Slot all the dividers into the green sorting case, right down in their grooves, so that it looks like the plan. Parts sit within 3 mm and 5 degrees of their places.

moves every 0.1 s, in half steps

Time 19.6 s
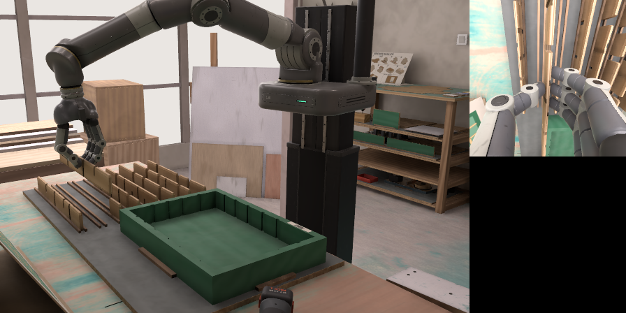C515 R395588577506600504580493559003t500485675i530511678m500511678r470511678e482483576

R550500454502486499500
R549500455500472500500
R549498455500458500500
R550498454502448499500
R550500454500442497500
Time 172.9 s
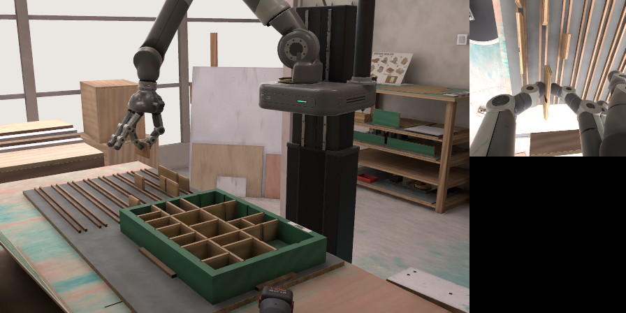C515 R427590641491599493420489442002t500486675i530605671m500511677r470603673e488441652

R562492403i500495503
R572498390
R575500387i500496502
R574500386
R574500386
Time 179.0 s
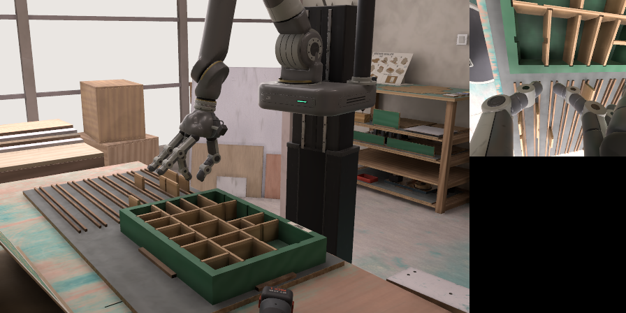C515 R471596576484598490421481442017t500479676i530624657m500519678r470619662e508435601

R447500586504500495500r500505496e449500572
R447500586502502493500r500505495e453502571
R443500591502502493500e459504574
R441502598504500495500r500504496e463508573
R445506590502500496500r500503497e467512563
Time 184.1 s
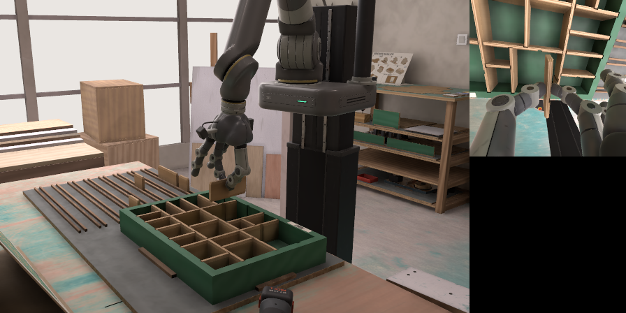C515 R496591538492599510439487578002t500487674i530595676m500512677r470608670e531440578

R509518486498508501500
R500520497
R500518500
R500510500
hold
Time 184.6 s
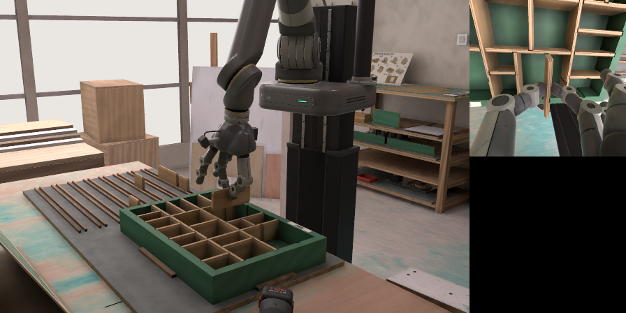C515 R498596536492599510442487580002t500487674i530595676m500512677r470608670e531443574

hold
hold
hold
R500502500499502496500
R498504501
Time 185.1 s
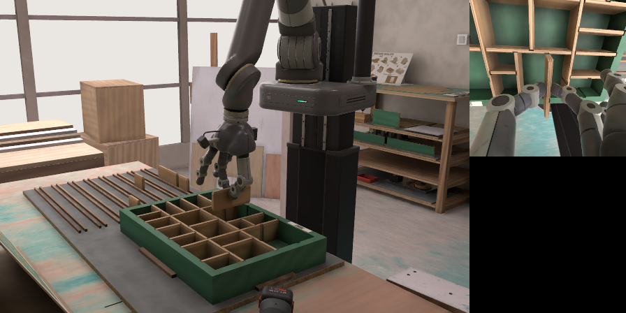C515 R498596536494599510442489581002t500487674i530595676m500512677r470608670e530443574

R498508501
R500508500499500498500
R500510500
R498510501
R500512500
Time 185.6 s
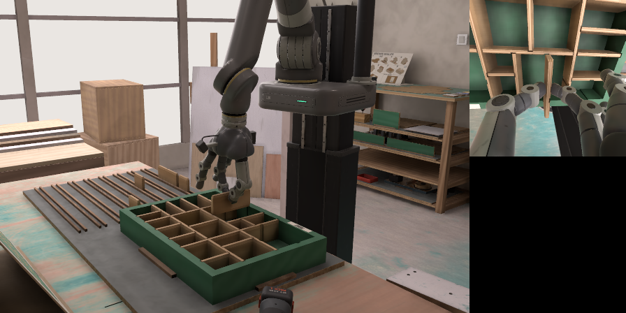C515 R497599536495599509442490581002t500487674i530595676m500512677r470608670e528445573

R502512499
R500510500
hold
hold
R500500500
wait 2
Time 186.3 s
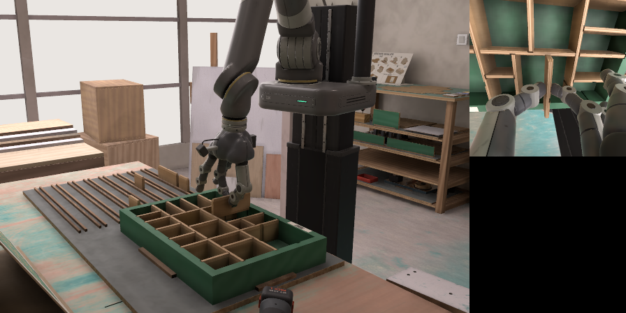C515 R498600536495599509442490581002t500487674i530595676m500512677r470608670e527446572

R500504500
R500510500
R500516500
R498520501
R498522501
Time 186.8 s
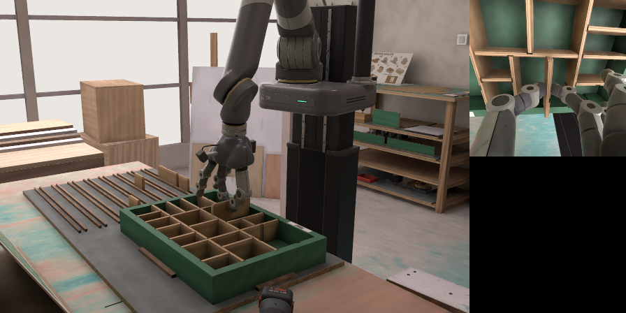C515 R497604536495599509442490581002t500487674i530595676m500512677r470608670e527448570

R500524500
R500526500
R500524500t500519491i500499500m500469483
R500518500t500507497m500487495
R500512500t500499500i500501500m500501500
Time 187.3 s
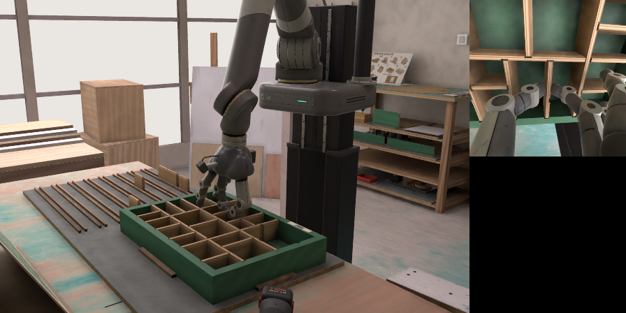C515 R497610536495599509442490581003t500486675i530594676m500512677r470608670e525453566

Rt500498500i500501500m500502500
Rt500497500m500503500
Rt500497500
hold
Ri500505497m500502500r500503498
R500490500t500498500i500516491m500502500r500509493
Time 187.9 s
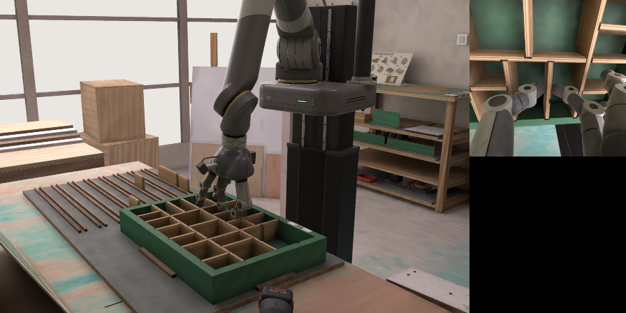C515 R497611536495599509442490581011t500482675i530596675m500516677r470609670e525453566

R501476502t500497501i500520488m500503501r500512491
R498452507501498502500i500519488
R494432515501494502500i500513491
R480442540500482500500t500498501i500509493r500505496
R465464572502468499500i500505495r500505495e472460559
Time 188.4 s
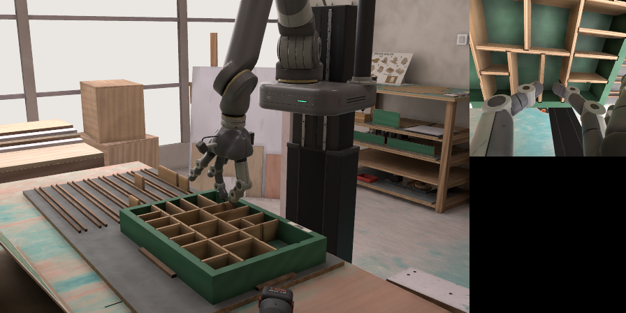C515 R495598540493599509437489577016t500480676i530621660m500519678r470620661e527444575

R451486600502458499500i500503497e454466562
R443496616500450500500r500504496
R442500625500446500500i500502499r500503497
R442500625500446500500r500503497
R442500622500448500500
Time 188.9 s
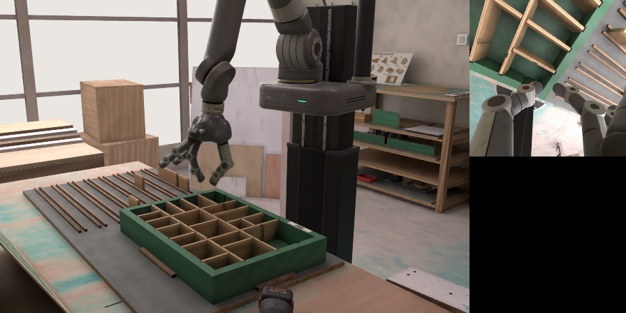C515 R480596571490599504409489539017t500479676i530625656m500519678r470619662e513436593

R444500615500450500500r500503497
R448498607500454500500r500503497e461492567
R452498599501458502500r500503497e467496563
R454500595501458502500r500503497e467498568
R456500591500460500500r500504496e466500574
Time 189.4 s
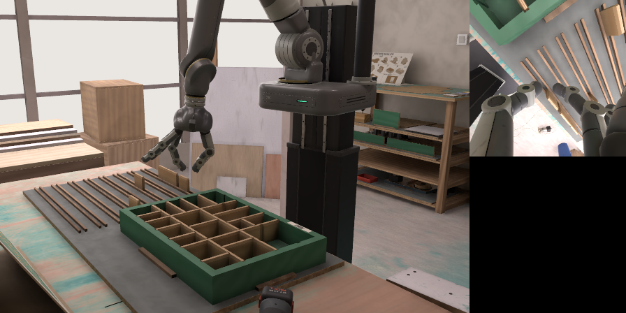C515 R465596599489599500401489496017t500479676i530625657m500519678r470616664e501434613

R458500587502464499500e470502576
R460500583500464500500r500506495e473504581
R460500583500464500500e477506583
R459498584500464500500e483508583
R459502584500464500500r500505496e485510582
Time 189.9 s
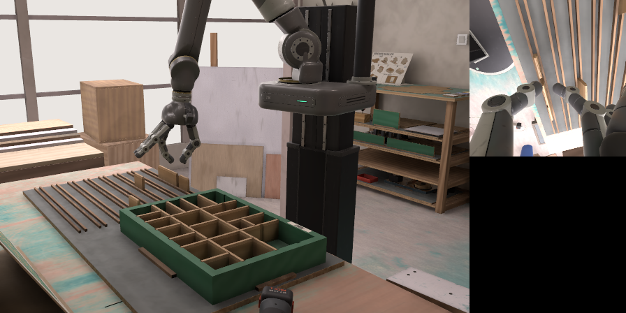C515 R454596623490599496408489462017t500479676i530625657m500519678r470618663e494435636

R461506580500464500500r500505496
R467512568500470500500r500505496
R480518543500482500500r500505496
R492522516501492502500
R498522501
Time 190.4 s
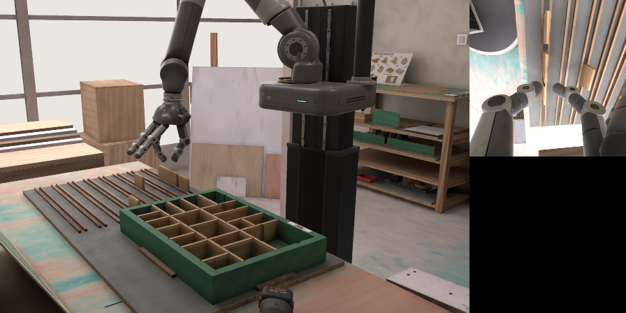C515 R446600637491599494419489442017t500479676i530625657m500519678r470623658e489440651

R500518500
R501512502r500502498
hold
hold
hold
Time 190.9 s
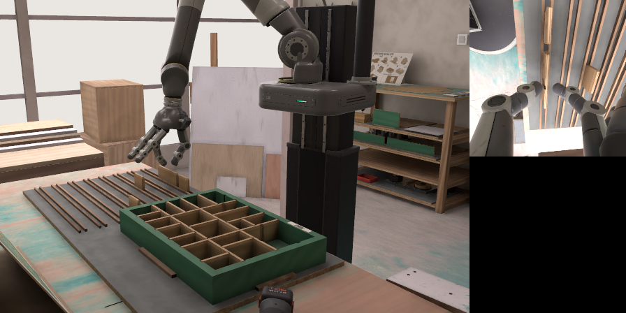C515 R446603637491599494419489442017t500479676i530625657m500519678r470623659e487442650

R499508498r500503497
R499518498
R499526498
R499528498t500501500m500499500r500502498
R498526501t500504499i500499501m500494498r500501499
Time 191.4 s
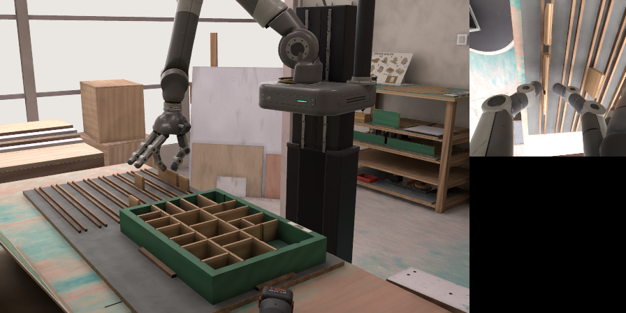C515 R446608637491599494419489442017t500479676i530625657m500519678r470622659e483445649

R500524500t500504500i500499500m500497500r500502498
R500516500t500505500m500496500r500503497
R500510500t500504500i500500499m500497501
R500504500t500505500m500496500
Rt500501500m500499500
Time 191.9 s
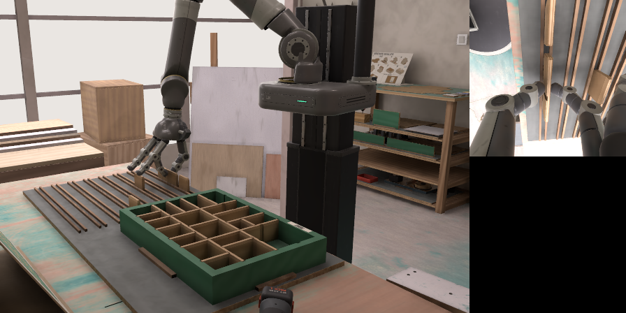C515 R446612637491599494419489442007t500484676i530619662m500514678r470621660e480449649

Rt500509496i500503497m500485493r500502498
Rt500519491i500500499m500470484r500498501
R500498500t500526485i500496503m500460475r500495504
R500488500t500525486i500495504m500462476r500493505
R500474500t500526486i500496503m500462476r500495504
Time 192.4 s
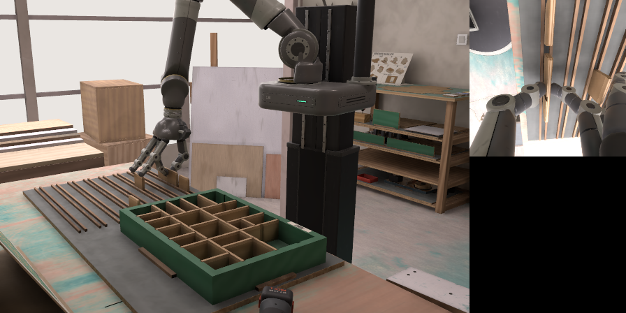C515 R446611637491599494419489442002t500486675i530612667m500512677r470613667e480448649

R500448500t500525487i500497502r500497502
R502424499r500499500
R505418494499496498500
R509426483499488498500
R523452457500472500500i500502499r500504498
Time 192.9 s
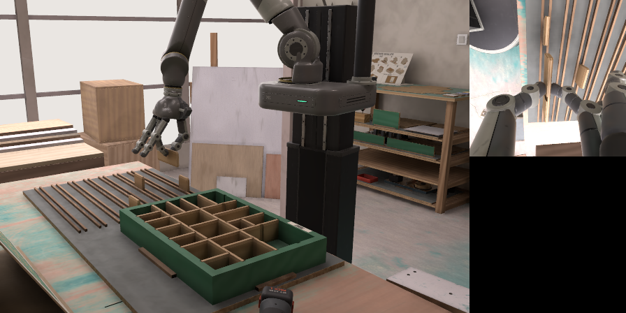C515 R447593635491599493422489439002t500486675i530606672m500512677r470603673e495435651

R538478431500454500500
R549494410499440498500
R555500398499432498500
R558500395500430500500r500499500
R559500392500430500500
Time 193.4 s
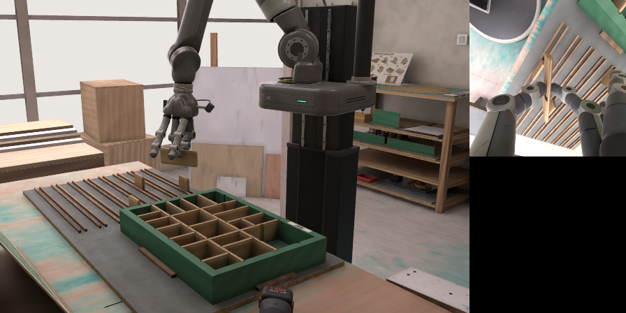C515 R461590611496599490467489406002t500486675i530608670m500512677r470607671e499432643

R559500392499430498500r500497501
R557500394499430498500r500495503
R557500394499430498500r500494503
R559500392499430498500r500494503
R559500392497430500500
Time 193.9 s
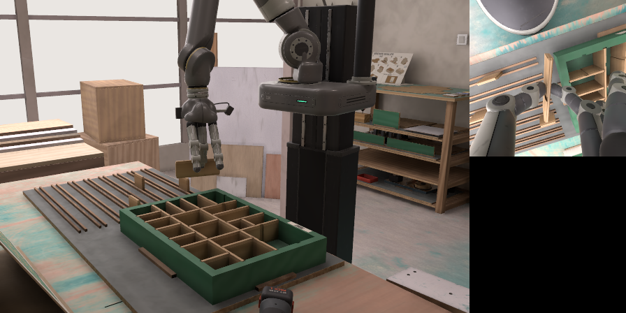C515 R478590582504599490533489406002t500486675i530608670m500512677r470600674e496434631

R559500392497430500500r500496502
R557500394499430498500e469530453
R559500392499430498500e467536450
R557500394499430498500
R559500392499430498500
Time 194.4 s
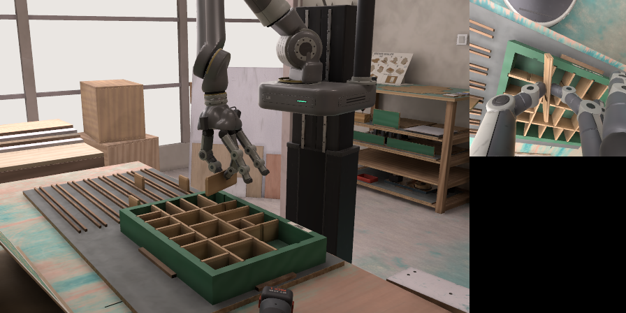C515 R494590553510599494585488448002t500486675i530608670m500512677r470596676e489442616

R559500392497430500500
R559500392497430500500
R559498392498430501500
R560500391498432501500
R560500394500432500500
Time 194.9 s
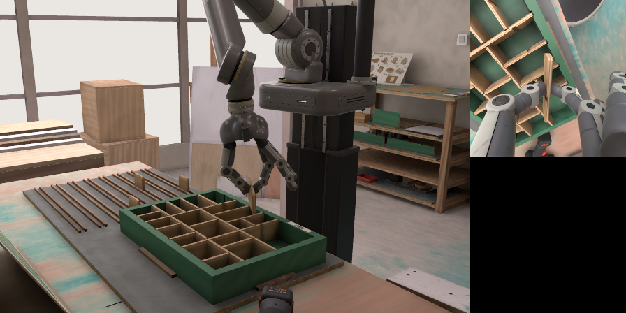C515 R511590523512599501598488513002t500486675i530608670m500512677r470596676e486455594

R558500398500432500500
R549502412497442500500
R538508434497458500500
R519512463498476501500
R506516485498490501500
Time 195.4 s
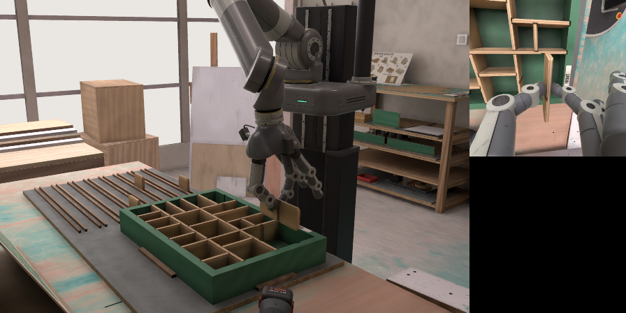C515 R523592503510599507582487556002t500486675i530608670m500512677r470596676e491467576

R502520496
R500518500
R500510500
R500502500500500500500
hold
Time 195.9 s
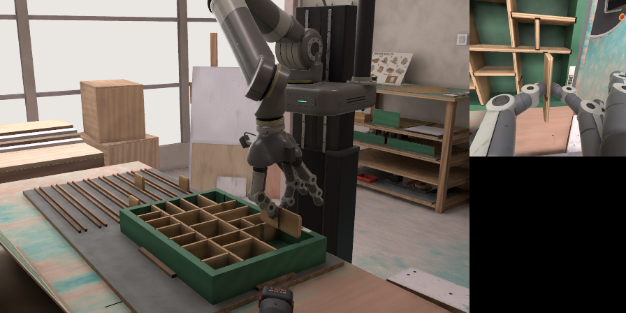C515 R524595502510599507581488558002t500486675i530608670m500512677r470596676e491470574

R498500501
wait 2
R500502500
R500504500502500499500
R499506498
R497508500
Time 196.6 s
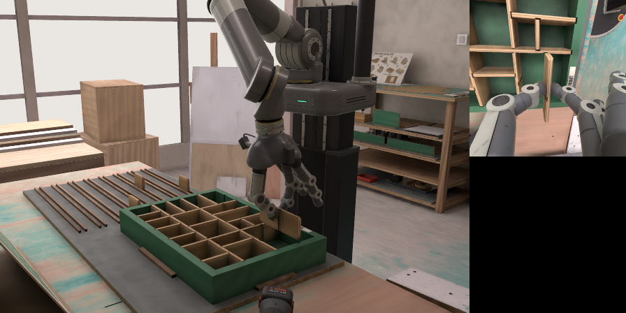C515 R523596502510599508581487557002t500486675i530608670m500512677r470596676e491471574

R498510501
R501510502499500498500
R501510502
R500512500e493512498
R500512500e495512496
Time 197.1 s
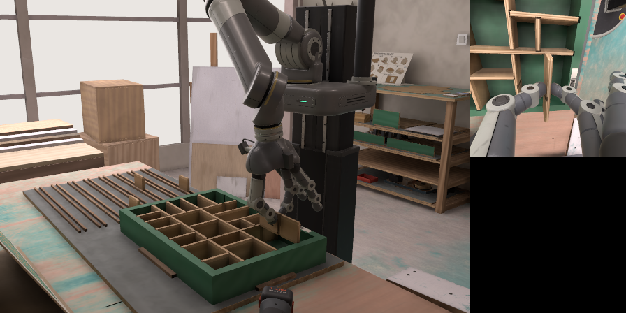C515 R523599502511599507581487557002t500486675i530608670m500512677r470596676e490473573

R500508500e498508497
R500504500
hold
hold
R500504500
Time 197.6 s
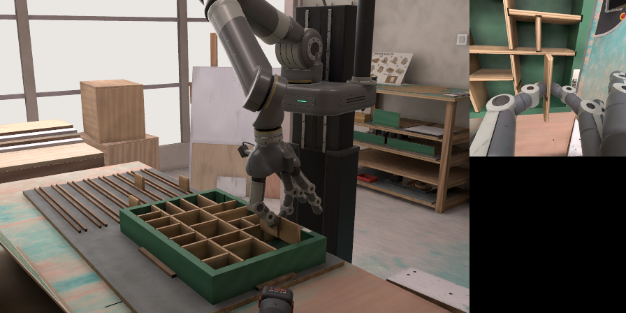C515 R523600502511599507581487558002t500486675i530608670m500512677r470596676e490474573

R501510502
R501516502
R500520500
R500522500497500500500
R500524500497500502500
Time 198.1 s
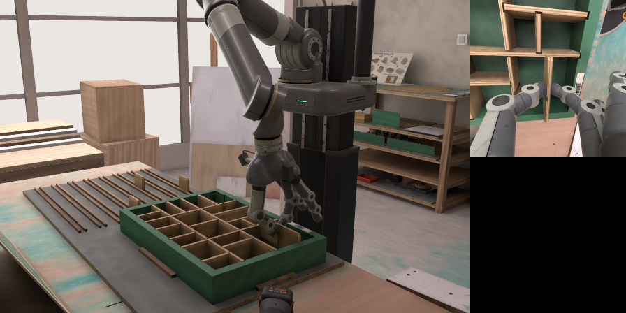C515 R523606502511599506581487558002t500486675i530608670m500512677r470596676e489477572

R498524501
R501522502498500501500t500519491m500470484r500499500
R500516500t500507498m500489496
R500510500t500499500m500501500r500501500
Rt500498500m500502500r500501500
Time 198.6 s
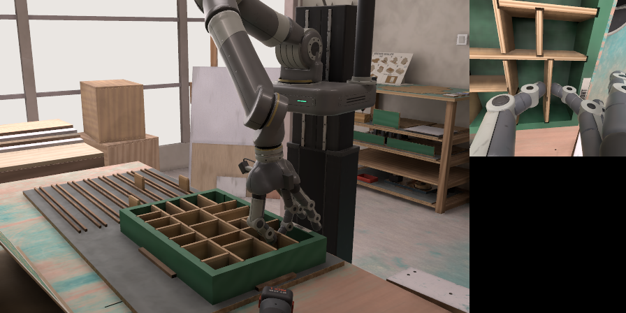C515 R523610502510599505581489558005t500485675i530608670m500514678r470596676e490479570

Rt500497500m500502500
Rt500496500m500503500
hold
R500500500i500502499r500503498
R500498500t500498500i500509493m500502500r500515491
